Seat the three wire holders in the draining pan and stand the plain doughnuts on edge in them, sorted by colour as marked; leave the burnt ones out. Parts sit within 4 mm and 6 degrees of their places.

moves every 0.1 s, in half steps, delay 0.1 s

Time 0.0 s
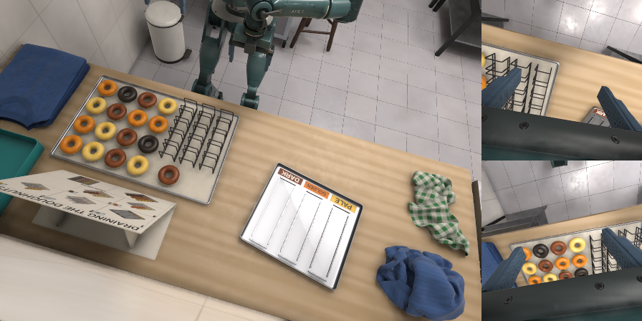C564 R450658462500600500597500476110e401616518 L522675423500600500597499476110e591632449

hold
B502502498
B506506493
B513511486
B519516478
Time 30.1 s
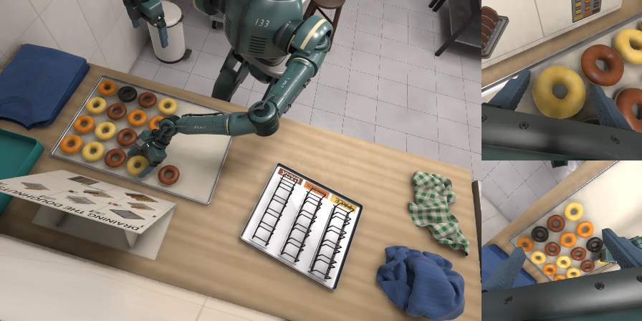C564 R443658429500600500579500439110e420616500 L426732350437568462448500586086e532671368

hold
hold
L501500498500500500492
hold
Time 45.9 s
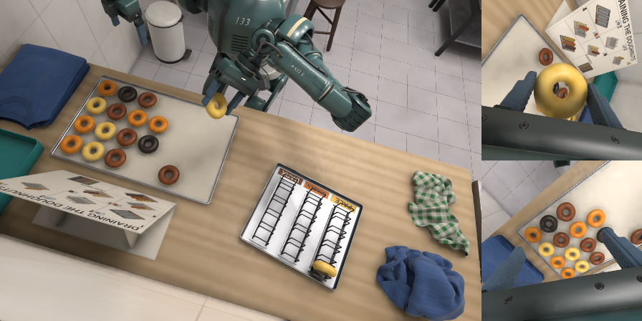C564 R423658430500600500579500439110e398616500 L491661367447570452423436491070e581648362

B521471499
B518476499
B514482499
B509488499
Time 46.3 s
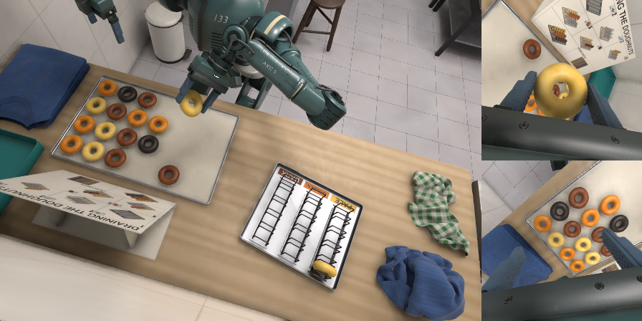C564 R408658430500600500579500438110e385616501 L475661367447570452423436492070e567648362

hold
hold
hold
hold
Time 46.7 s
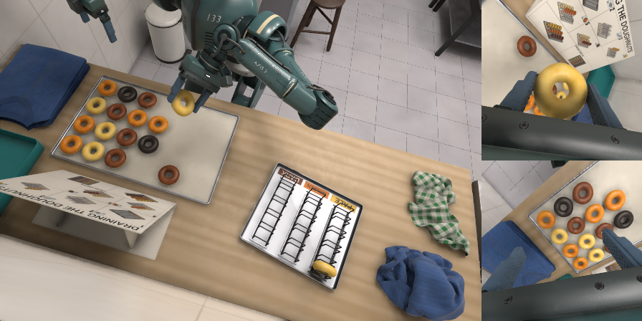C564 R406658431500600500579500438110e383616501 L473661368447570452423436492070e565648362

hold
hold
hold
L506494492502496501500
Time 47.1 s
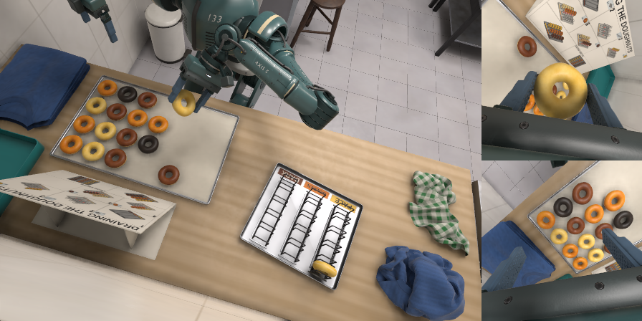C564 R406658431500600500579500438110e383616501 L473661368447570452423436492070e565648362

L517488483505492504500
L534494463511484509500
L550504443517474514500
L569516424520466519500
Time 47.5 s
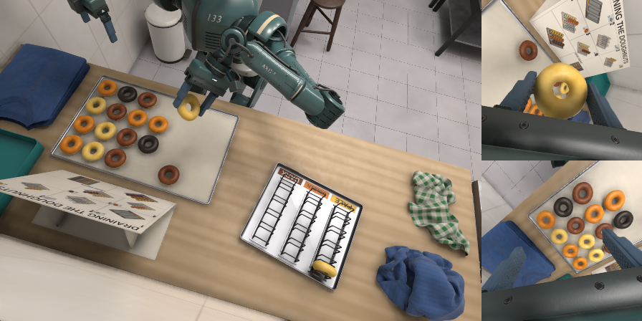C564 R406658431500600500579500438110e383616501 L480660360449570451430433477070e574651366

L579524415522462521500
L582530412523460522500
L582532412525458523500
L585534414523458522500
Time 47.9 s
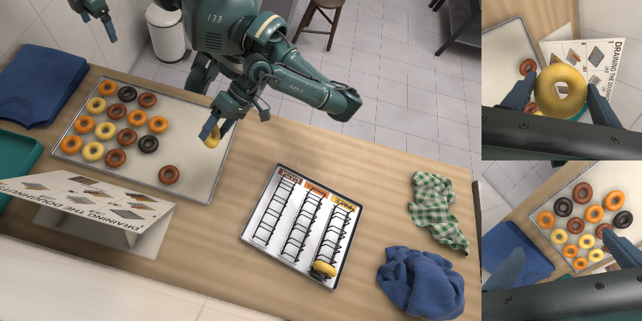C564 R406658431500600500579500438110e383616501 L498666340452571448454429446070e592659379

L586534416522458524500
L588534417522458524500
L591534420522458524500e531508541
L593534424521458525500e526510535
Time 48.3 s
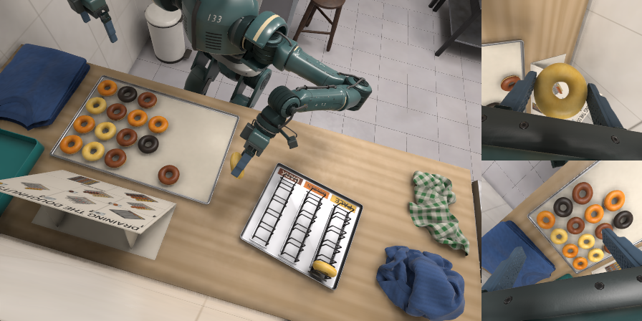C564 R406658431500600500579500438110e383616501 L520675320456572446491437423070e601661390

L594532425521458525500e520506529
L596534429521458525500e515502523
L599536432521458525500e511502517
L601534436519458527500e508502515
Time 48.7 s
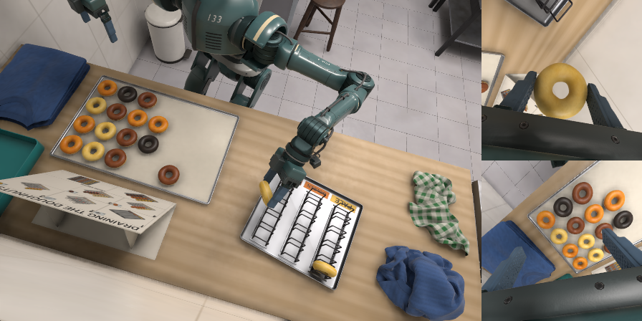C564 R406658431500600500579500438110e383616501 L539682306459572444524449417070e604662396

L603532440518456525500e507502511
L606532445518456525500e502502504
L606534448518458525500e498502496
L607536446518458525500e493500489
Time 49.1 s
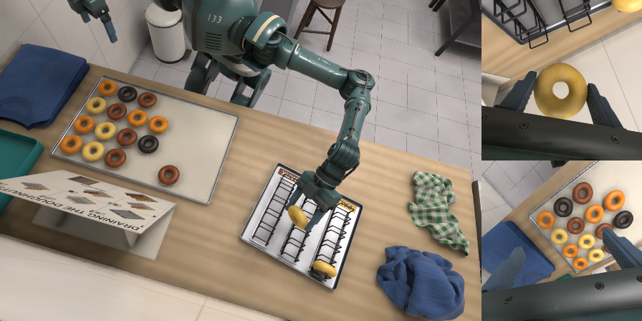C564 R406658431500600500579500438110e383616501 L563690294464573442559470425070e605662397

L605538447518460525500e490500481
L602544450515460526500e485500474
L597554453514462524500
L579560462511468517500
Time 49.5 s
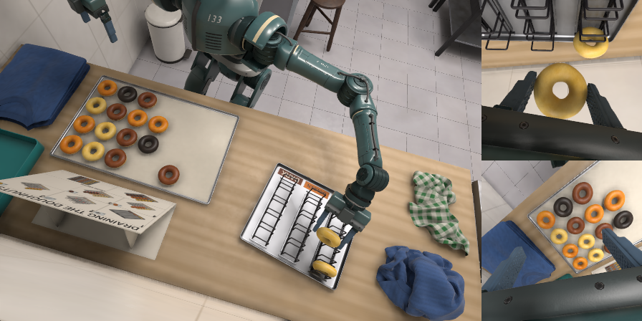C564 R406658431500600500579500438110e383616501 L588702282468573440585494447070e602662391

L557562472508476512500
L531550484505488507500
L511534493500496503500
L501516498500498500500
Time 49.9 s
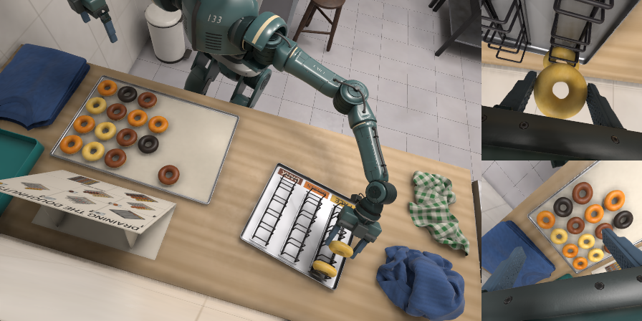C564 R406658431500600500579500438110e383616501 L594711279469573439589500454070e598663386

hold
hold
L497510497
L494522495
